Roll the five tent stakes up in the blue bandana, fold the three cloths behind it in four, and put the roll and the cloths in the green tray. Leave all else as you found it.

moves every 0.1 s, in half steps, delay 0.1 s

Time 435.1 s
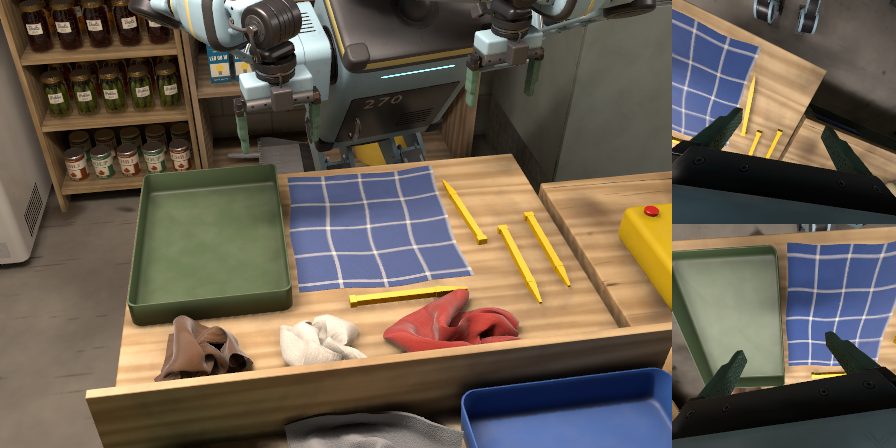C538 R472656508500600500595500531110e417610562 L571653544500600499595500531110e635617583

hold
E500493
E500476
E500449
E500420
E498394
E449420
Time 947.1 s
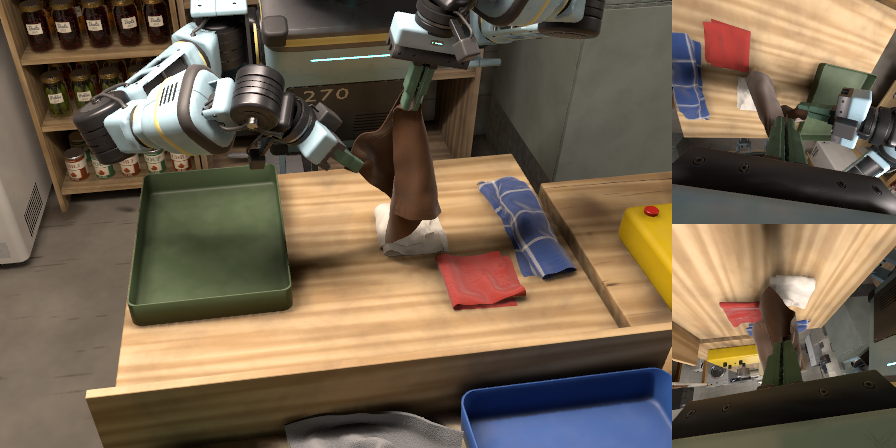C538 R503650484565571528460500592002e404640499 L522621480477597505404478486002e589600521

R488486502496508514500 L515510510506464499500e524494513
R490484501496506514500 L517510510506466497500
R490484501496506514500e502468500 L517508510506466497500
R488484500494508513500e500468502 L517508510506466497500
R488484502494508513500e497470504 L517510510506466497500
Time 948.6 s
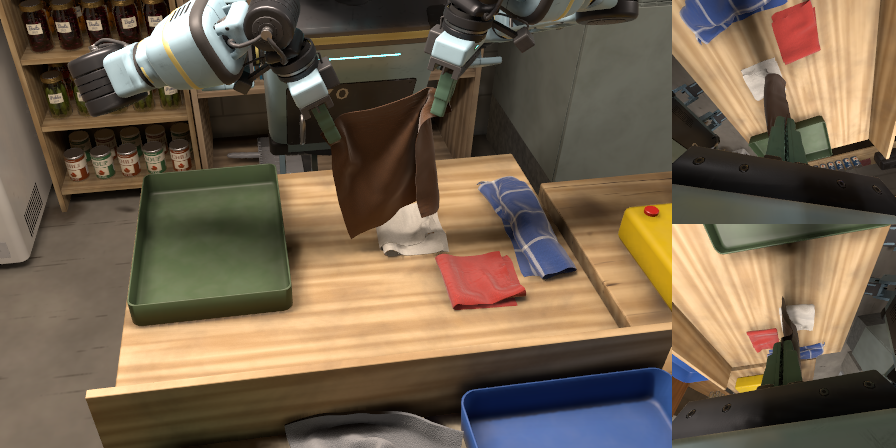C538 R494638486536593508478500598002e408618500 L535628488480598499463492407002e606598531

R494490501498506514500 L511506510506466499500e512492514
R492488503496506514500 L513506510504466499500e512492514
R492486503496506514500 L513508510504466499500
R494488503498506514500 L511508510506464499500
R494488501498506514500 L513508508506464499500
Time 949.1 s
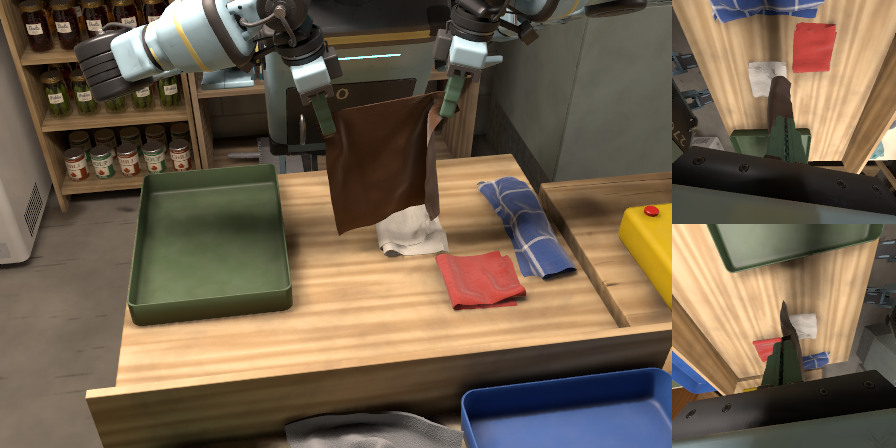C538 R492635486524597504484500599002e411612500 L538630491482598498495497400002e609597535

R494490501498504512500 L513506508504468499500
R496492501497502508500 L507504505502482498500
L504500503502494498500
hold
hold
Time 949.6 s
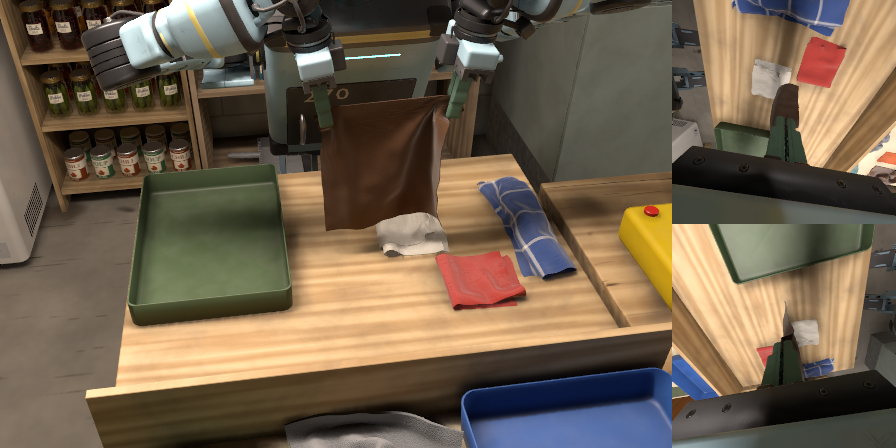C538 R491633486517599502486501599002e414609500 L540631492483599498514500401002e610596536

hold
hold
L500500500
hold
hold
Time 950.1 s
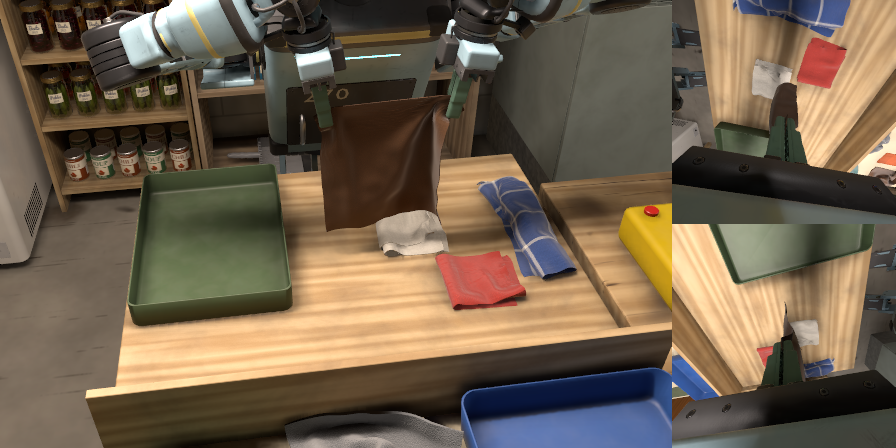C538 R491633486517599502486501599002e414609500 L540631492483599498514500401002e610596536

hold
hold
hold
hold
hold
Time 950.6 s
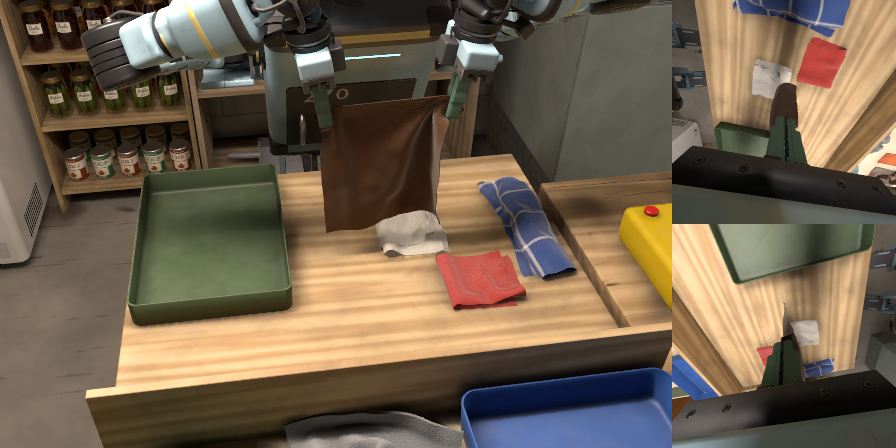C538 R491633486517599502486501599002e414609500 L540632492483599498514500401002e610596536

hold
hold
hold
hold
hold
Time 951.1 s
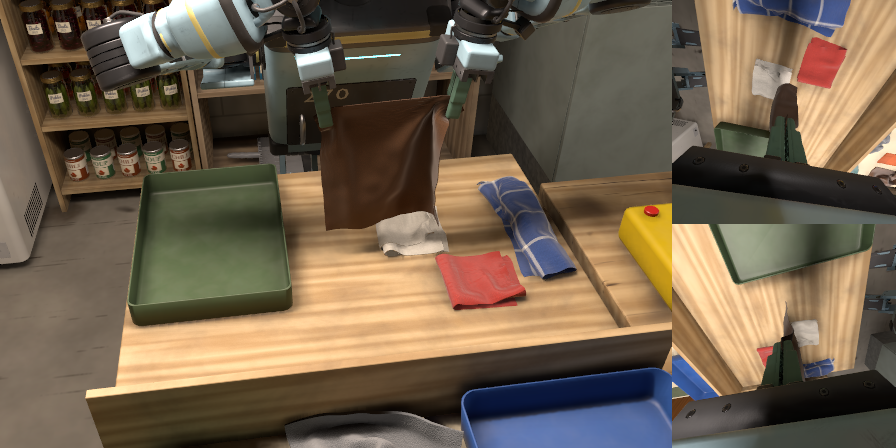C538 R491633486517599502486501599002e414609500 L540632492483599498514500401002e610596536

hold
hold
hold
B494500500
B481500500
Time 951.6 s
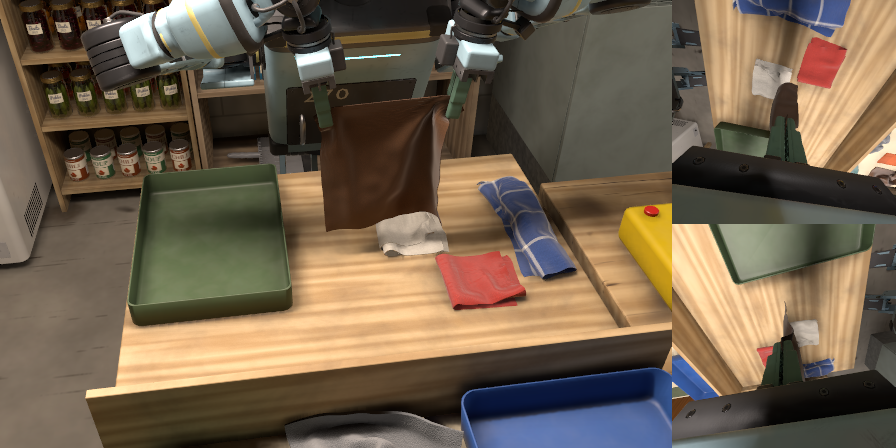C538 R491633486517599502486500599002e413609501 L540632492483599498514500401002e610596537

B465500500
B453500500
B447500500
B448500500
B457500500
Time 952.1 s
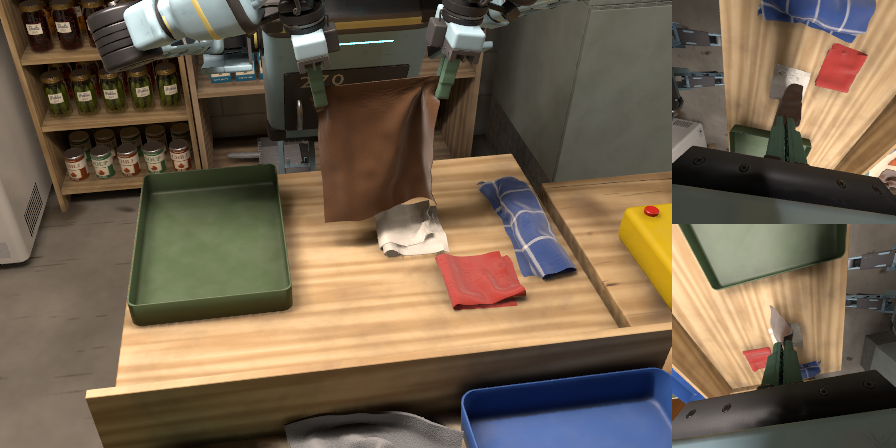C538 R488633509517599502486501599002e410609525 L537631514483599498514500401002e607596561

B471500500
B487500500
hold
hold
hold
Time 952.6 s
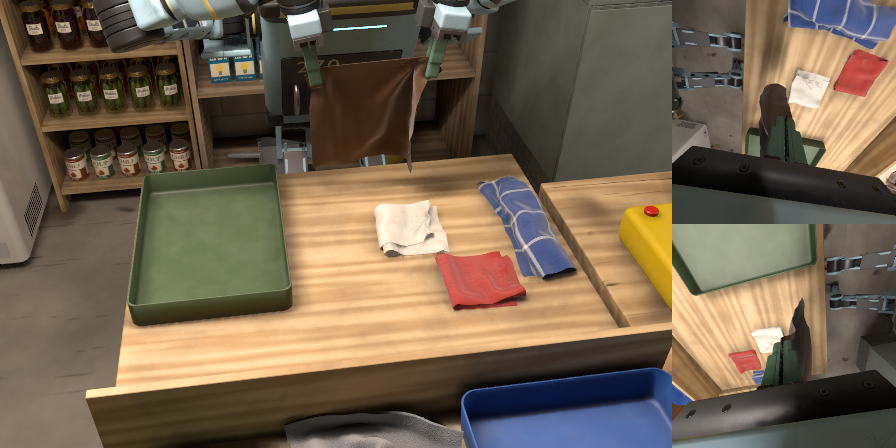C538 R487633519517599502486501599002e409609532 L536632524483599498514500401002e606596568

hold
hold
hold
hold
hold
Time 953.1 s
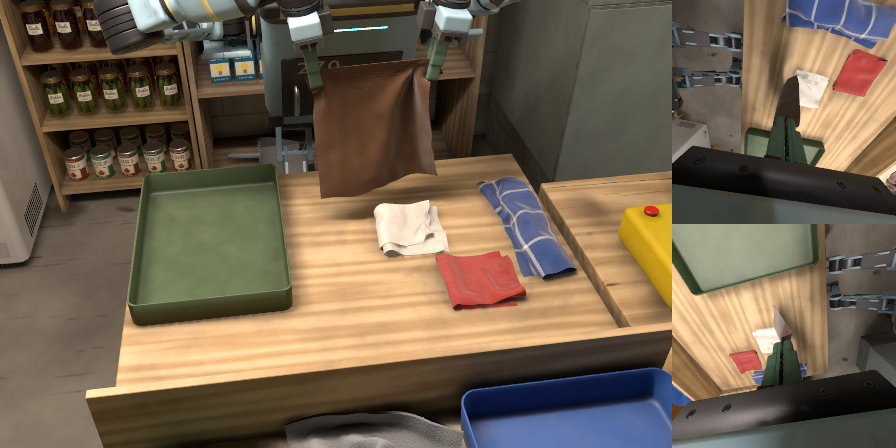C538 R487633519517599502486501599002e409609532 L536632524483599498514500401002e606596568

hold
R500500500 L500500500500500500500
L500500500
hold
hold
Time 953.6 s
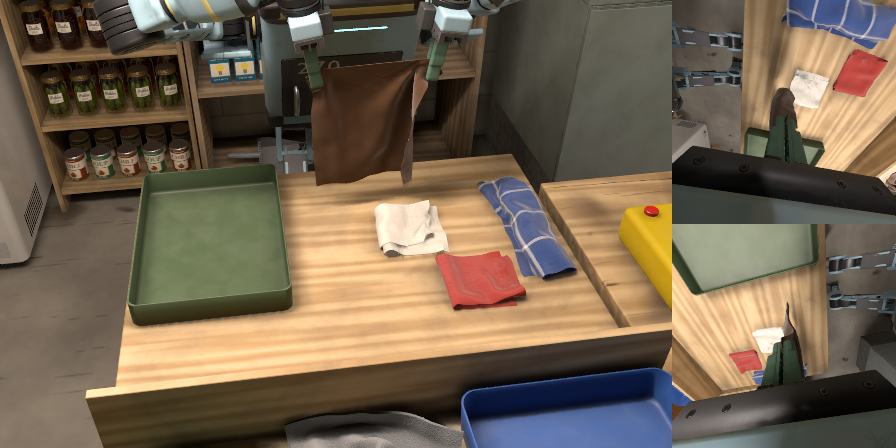C538 R487633519516599502486501599002e409609532 L536632524483599498514500401002e606596568

hold
hold
hold
hold
hold
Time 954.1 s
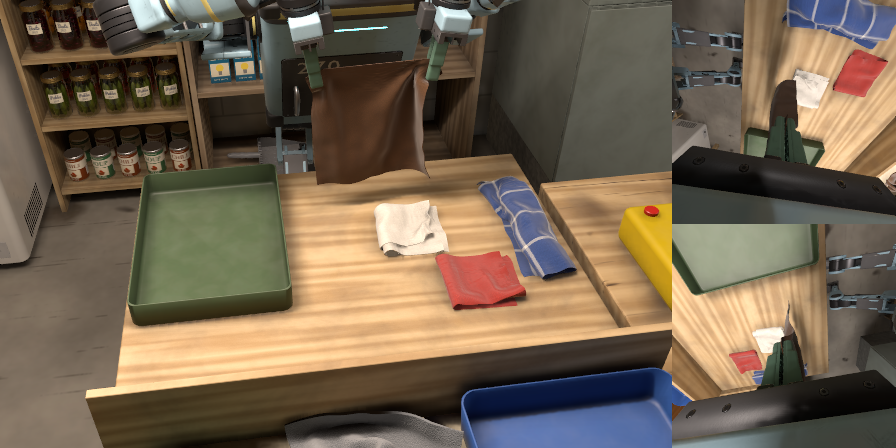C538 R487633519516599502486501599002e409609532 L536632524483599498514500401002e606596568

hold
hold
hold
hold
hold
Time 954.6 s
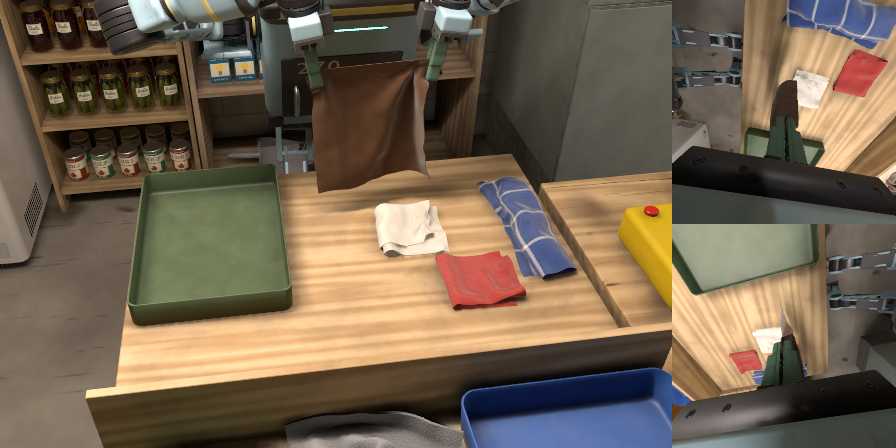C538 R487633519516599502486501599002e409609532 L536632524483599498514500401002e606596568

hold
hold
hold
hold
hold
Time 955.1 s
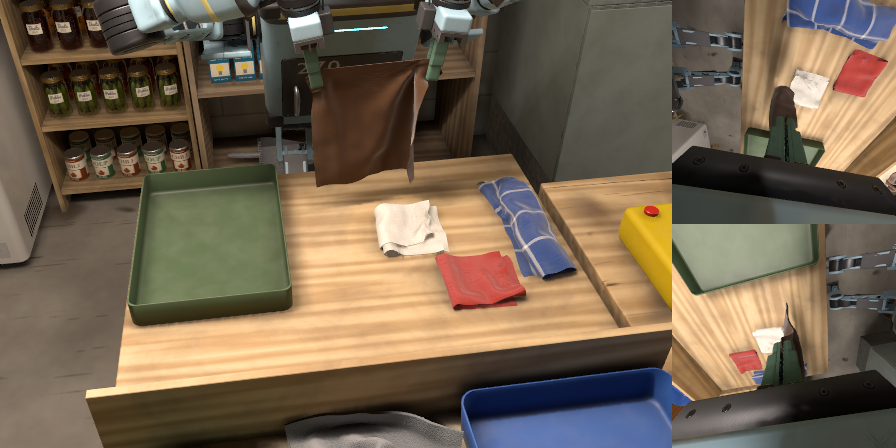C538 R487633519516599502486501599002e409609532 L536632524483599498514500401002e606596568

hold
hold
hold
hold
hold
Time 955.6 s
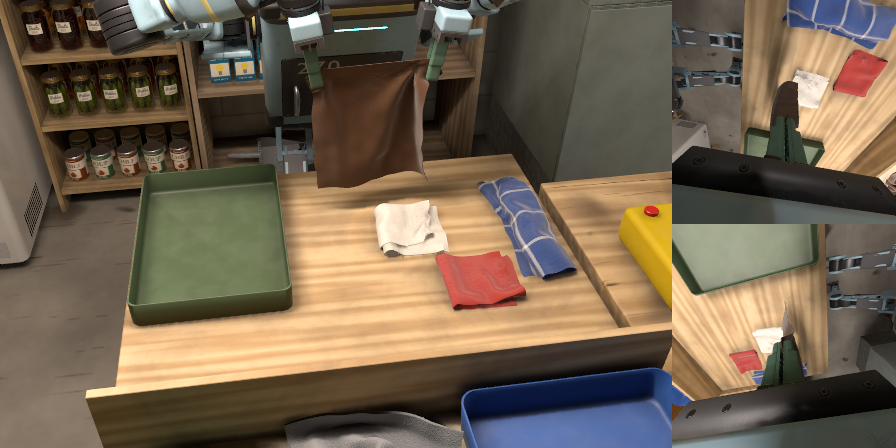C538 R487633519516599502486501599002e409609532 L536632524483599498514500401002e606596568

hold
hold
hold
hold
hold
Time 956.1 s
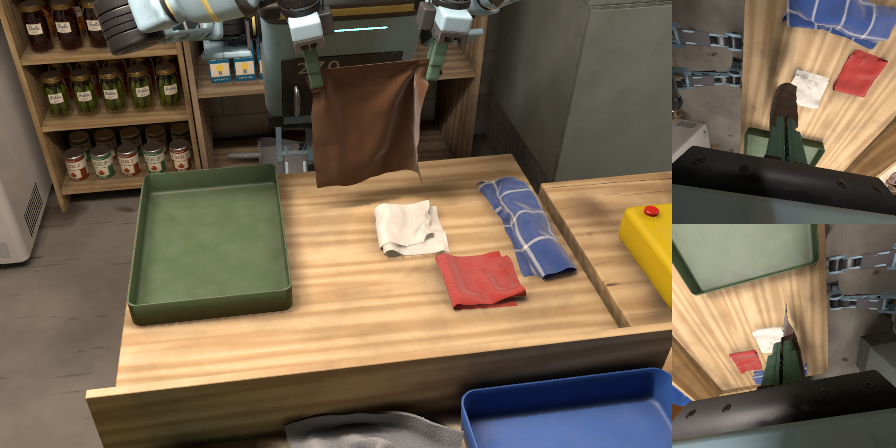C538 R487633519516599502486501599002e409609532 L536632524483599498514500401002e606596568

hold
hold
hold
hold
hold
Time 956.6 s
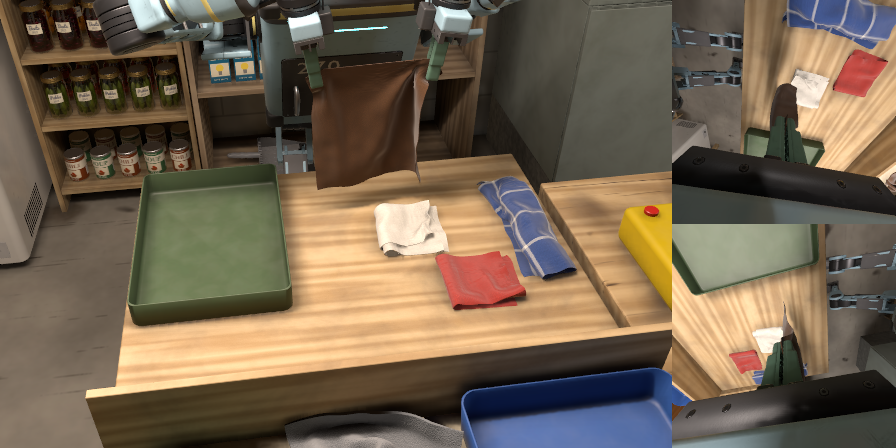C538 R487633519516599502486501599002e409609532 L536632524483599498514500401002e606596568

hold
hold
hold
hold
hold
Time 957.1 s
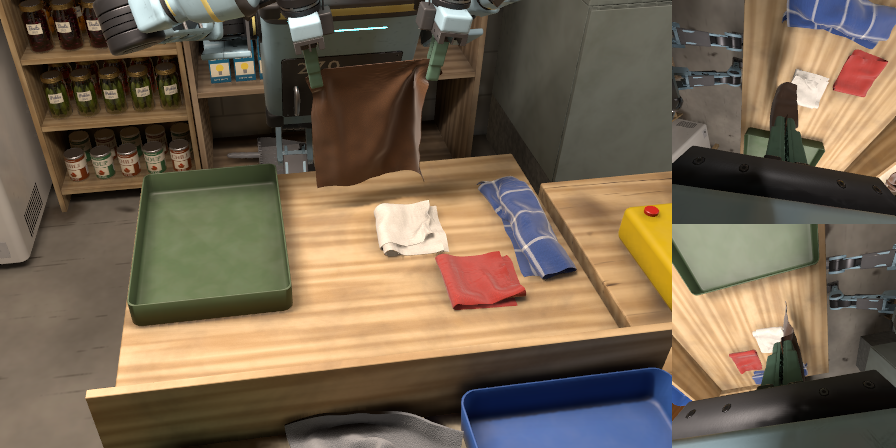C538 R487633519516599502486501599002e409609532 L536632524483599498514500401002e606596568

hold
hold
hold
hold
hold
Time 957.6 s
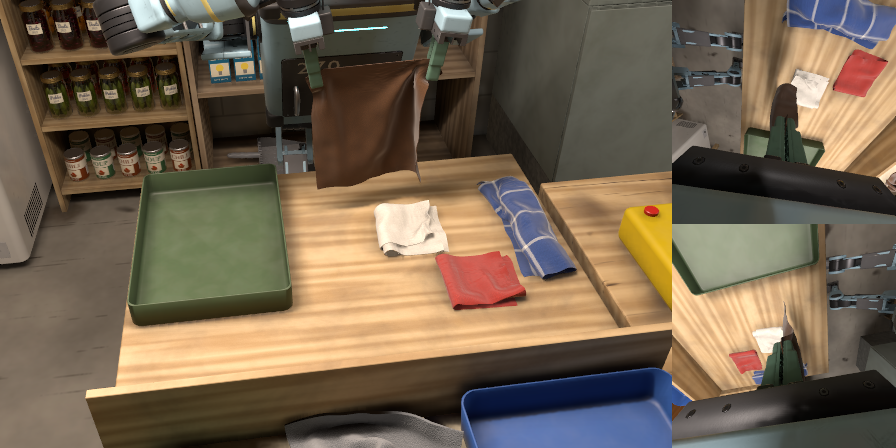C538 R487633519516599502486501599002e409609532 L536632524483599498514500401002e606596568

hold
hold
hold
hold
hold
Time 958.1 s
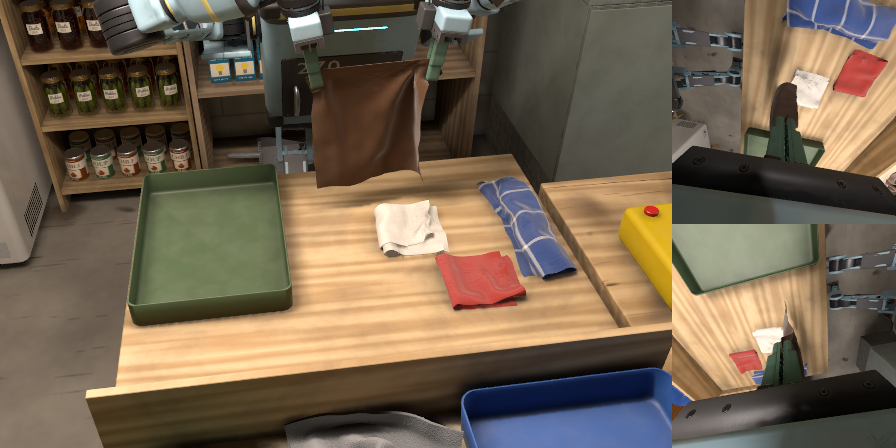C538 R487633519516599502486501599002e409609532 L536632524483599498514500401002e606596568

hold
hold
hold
R497512504 L502510502
R495524505 L503520506
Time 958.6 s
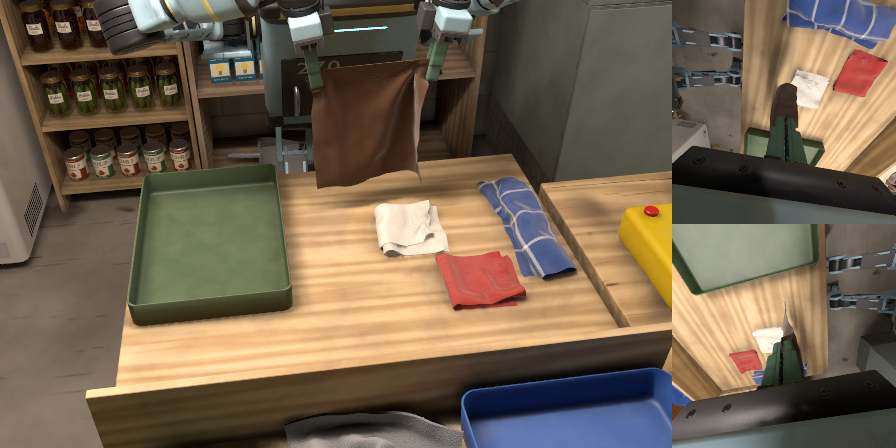C538 R487633519517599502486501599002e409609532 L536632524483599498514500401002e606596568

R493528505 L503524508
R493528505 L503526508
R495530507 L503528506
R495532505 L503528506500500502500
R495532505 L503528508
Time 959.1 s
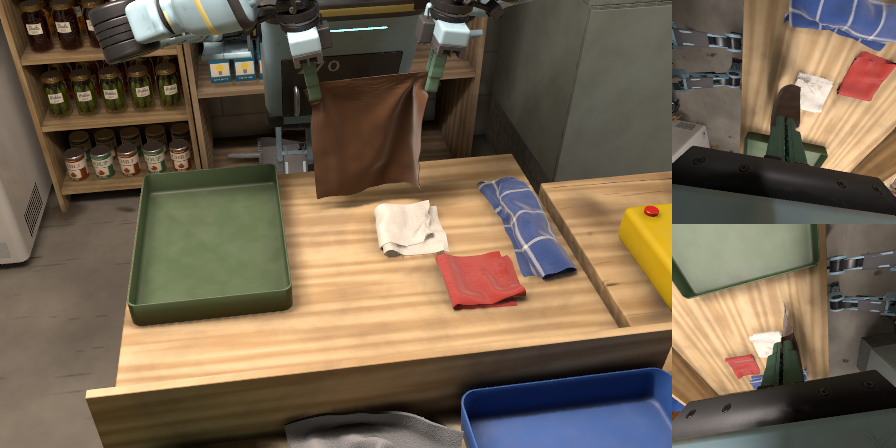C538 R486641521517599502486501599002e406614532 L536640527483599498514500401002e609600568

R495530507 L503528508
R495528507502500500500 L501528508e508506503
R495528509 L501528510502502500500
R494528511502500500500 L502526512
R494530515504500501500 L502530516502500500500
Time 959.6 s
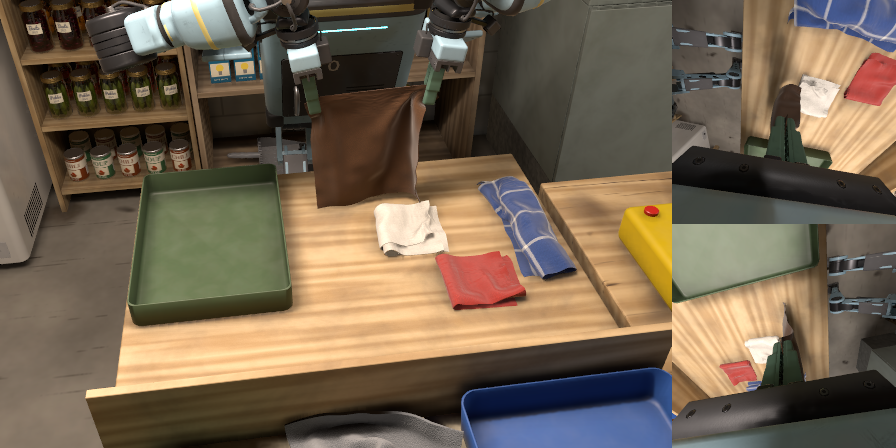C538 R486649523517599503486500599002e404618532 L536647529482598499514501401002e611603569

R495534522e488512502 L501532522504500501500
R494538527504500501500e481514504 L498536528
R491542533506500501500 L497540534506502501500
R491542537506500501500 L497540538
R491542535506500501500 L499540538506500501500
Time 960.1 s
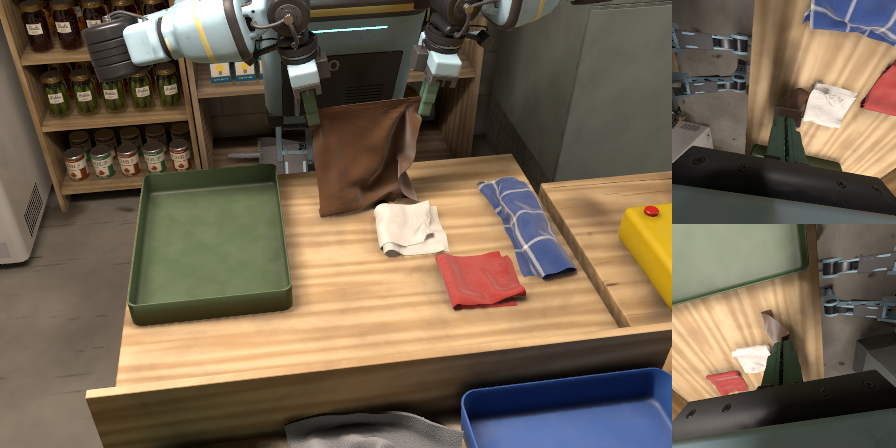C538 R485658530516598506486496599002e402621532 L535656536482598502514505401002e613605569

R493542535 L499538536e509510505
R493542535504500501500 L497538536504502501500e508510503
R491540535506500501500 L497538536506502501500e506512501
R491538535506500501500 L497538536
R493538533506500501500 L499538534504500501500
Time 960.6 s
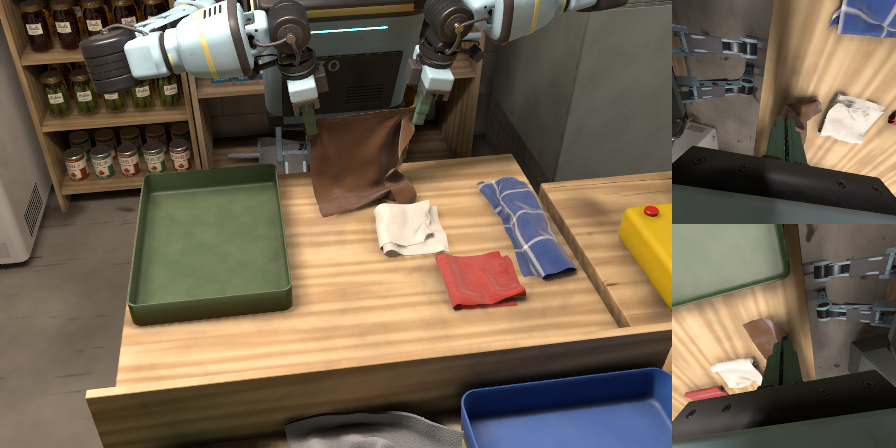C538 R483669541516598511486491599002e399628532 L533668547481598506514509401002e616610569

R493538533 L500536532506500501500
R492538531504500501500 L498534532506502501500
R492536529506500501500e490516503 L498534530504502501500
R492536529506500501500e492512503 L498534530504502501500
R494536529506500501500e496520501 L498534530506502501500
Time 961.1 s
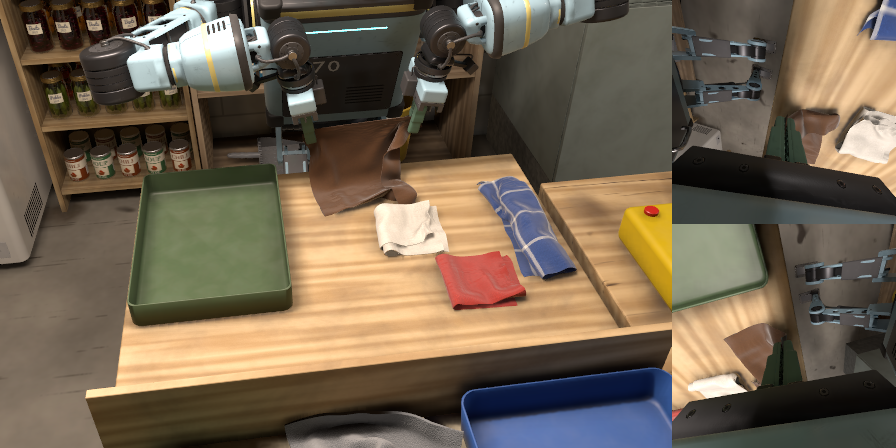C538 R482678548515598515487487598002e398632532 L532676554481598510514513402002e616613569

R494532529e494520501 L498532528
R496520518504500501500 L500520518502500500500
L501506508502500500500
hold
hold
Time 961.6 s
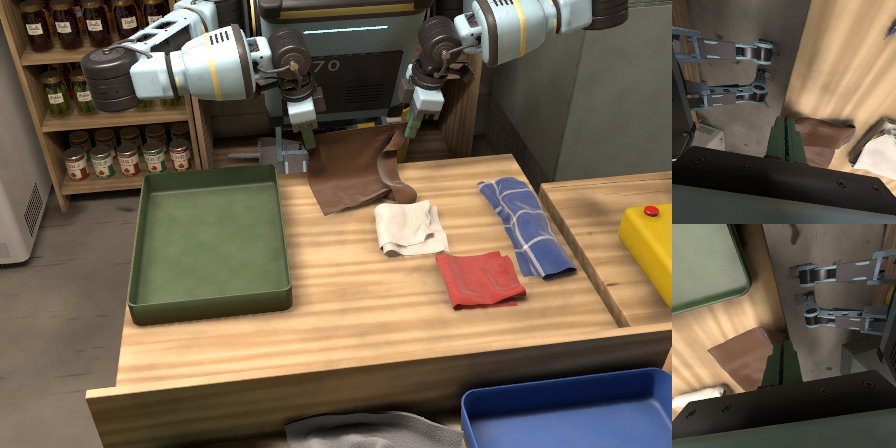C538 R482683553515597518487484598002e398635532 L532681559480597513514516402002e617616568

hold
R500484488498500500500 L504484486499502494500
R502468474496500499500 L506468473498504486500
R502460468496500499500 L507460467498504484500
R502460468496500499500 L507460467498504484500
R504460468496500499500 L507460467496504483500e473462492
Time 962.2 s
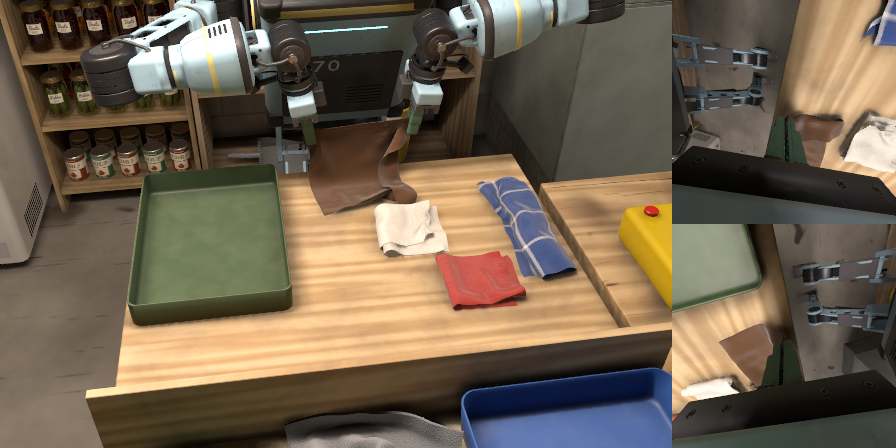C538 R482678548515598515487487598002e398632532 L532676554488599512514514402002e613612566

R504458468496500499500 L507458467496502483500e469464492
R505454466494500499500 L507456463496502483500e471464494
R505454462494500499500 L507454461496502481500
R505452462494500499500 L509454461497502479500
R505450462494500499500 L509452461496502481500
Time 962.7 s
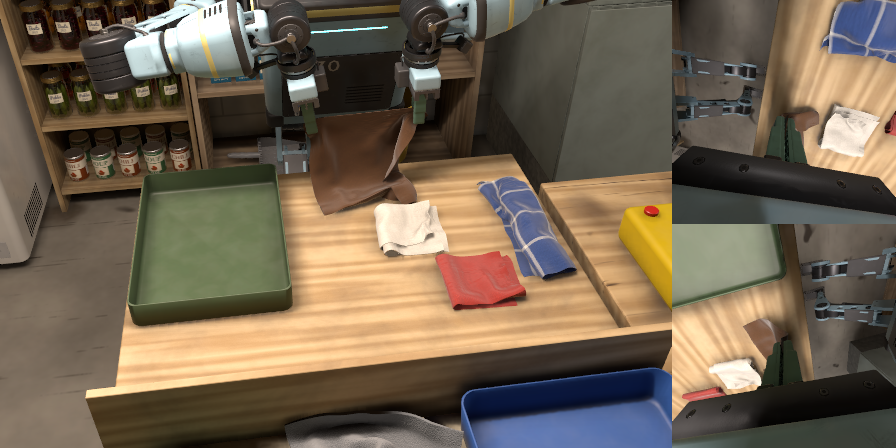C538 R484665538516598510487492599002e400625532 L534663544506599509514508401002e603600563

R505450462494500499500 L509450461496502481500
R505452464494500499500e506470503 L509452465496502481500
R504454468494500499500 L506454469496502483500
R504454474496500499500 L506456475498500486500
R503454478496500499500 L507456477498500488500e471474502
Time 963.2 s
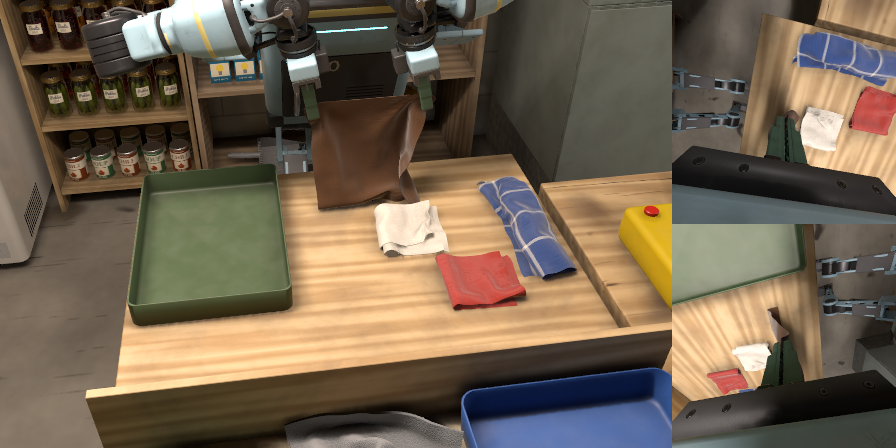C538 R485652528516599505487497599002e403618532 L537650534523597506513503401002e594594562

R503456480 L507456479498500488500e471472504
R503456480496500499500 L505456478498500488500
R502460482 L505460480498500488500
R502476488 L504476488499500492500
R501492496 L501492496
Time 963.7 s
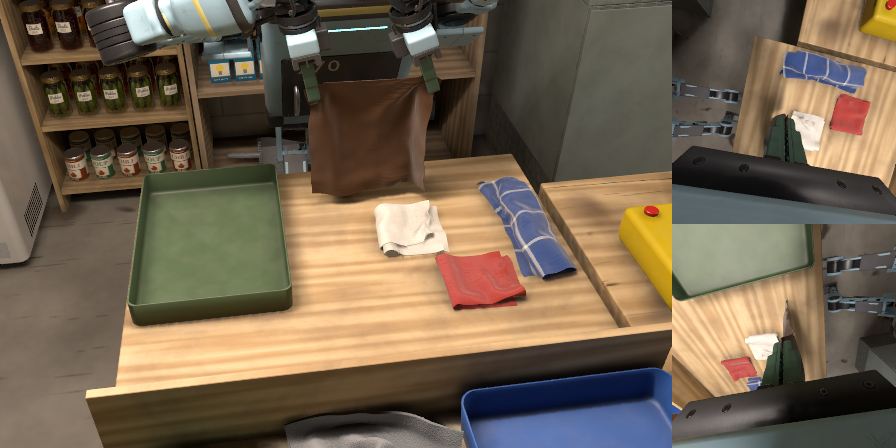C538 R486640523517599502486500599002e406613532 L538638529533594505514500401002e587588562

hold
hold
hold
hold
hold
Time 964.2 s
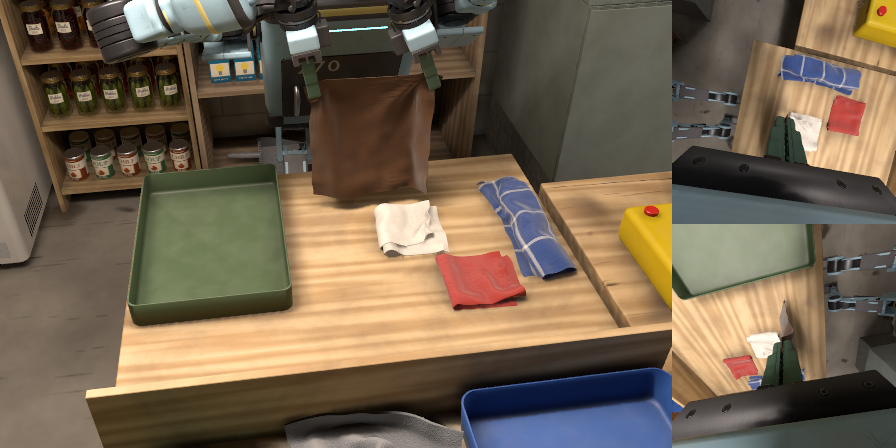C538 R486640523517599502486500599002e406613532 L538638529534594505514500401002e587588562

hold
hold
hold
hold
hold
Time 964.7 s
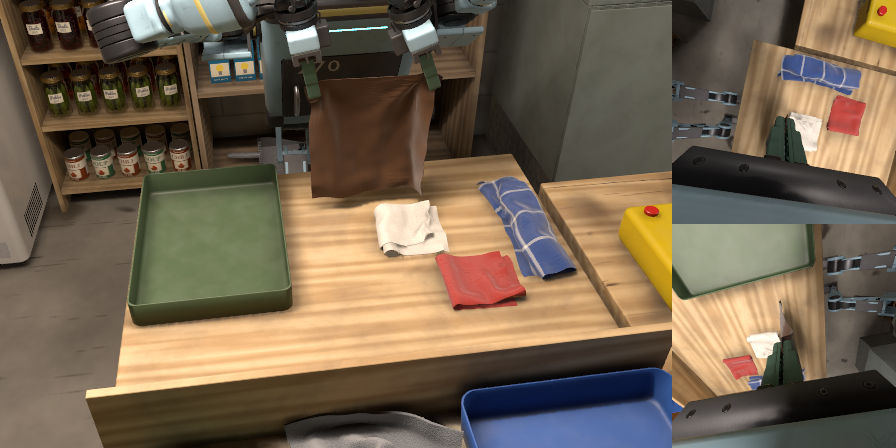C538 R486640523517599502486500599002e406613532 L538638529534594505514500401002e587588562

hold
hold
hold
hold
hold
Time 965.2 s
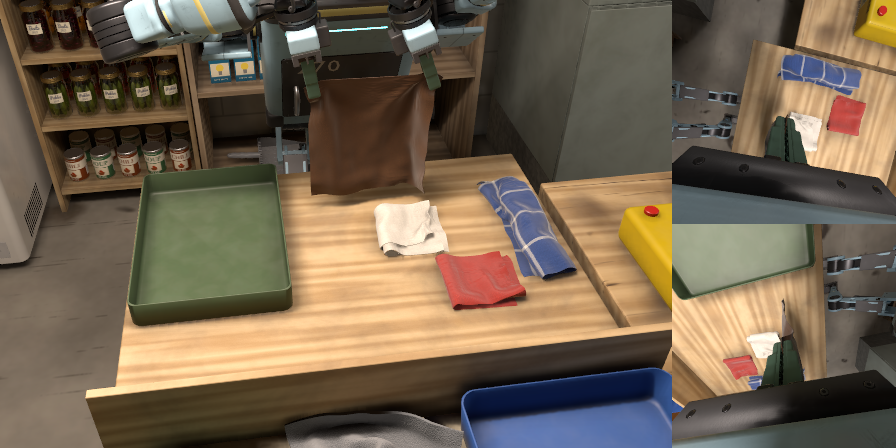C538 R486640523517599502486500599002e406613532 L538638529534594505514500401002e587588562

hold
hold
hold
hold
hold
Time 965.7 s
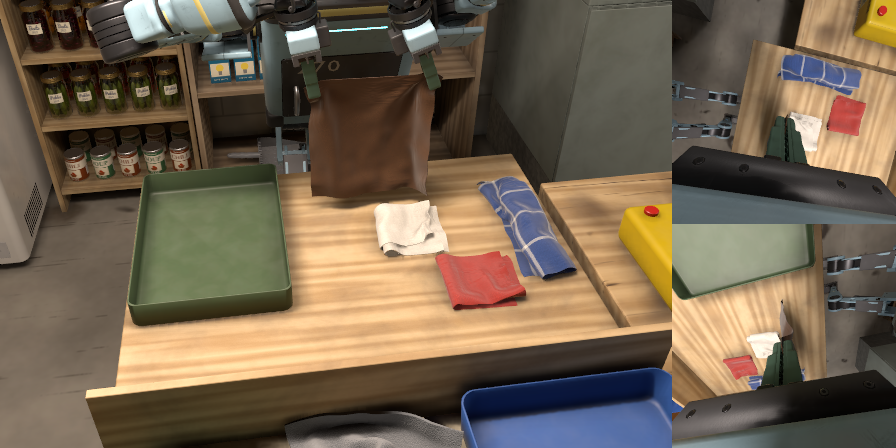C538 R486640523517599502486500599002e406613532 L538638529534594505514500401002e587588562

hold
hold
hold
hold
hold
